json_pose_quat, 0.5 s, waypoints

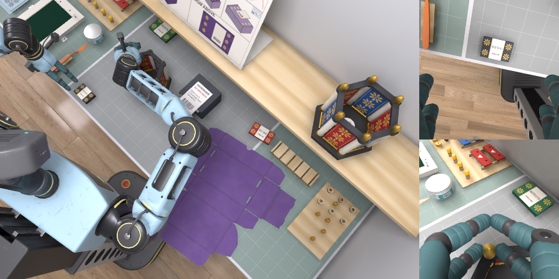R 542 180 168, 54 54 -64, 71 -71 0, 0, tips 19 -5 130, 19 8 130, -19 14 131, -19 -14 131. L 326 323 189, 0 0 -100, 0 -100 0, 112, tips 19 66 131, 19 -66 131, -19 -66 131, -19 66 131. Base. Camera 173 -390 1154, 24 15 -96, 54 -84 0
{"right": {"position": [0.542, 0.180, 0.168], "rotation": [0.160, -0.837, -0.348, -0.391], "gripper": 0.000, "thumb": [0.019, -0.005, 0.130], "index": [0.019, 0.008, 0.130], "middle": [-0.019, 0.014, 0.131], "ring": [-0.019, -0.014, 0.131]}, "left": {"position": [0.326, 0.323, 0.189], "rotation": [0.000, 1.000, 0.000, -0.001], "gripper": 0.112, "thumb": [0.019, 0.066, 0.131], "index": [0.019, -0.066, 0.131], "middle": [-0.019, -0.066, 0.131], "ring": [-0.019, 0.066, 0.131]}, "base": [0.000, 0.000, 0.000]}

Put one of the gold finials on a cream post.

{"right": {"position": [0.542, 0.179, 0.176], "gripper": 0.023, "thumb": [0.019, -0.019, 0.131], "index": [0.019, 0.019, 0.131], "middle": [-0.019, 0.018, 0.131], "ring": [-0.019, -0.019, 0.131]}}
